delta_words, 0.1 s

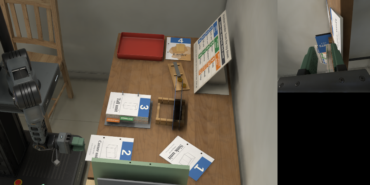R -263 1420 1015, 99 0 -10, 0 100 0, 32. Base. Camera 1464, 0 73 69, 100 0 0

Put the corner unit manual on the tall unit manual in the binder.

R down 8 tipaway 0
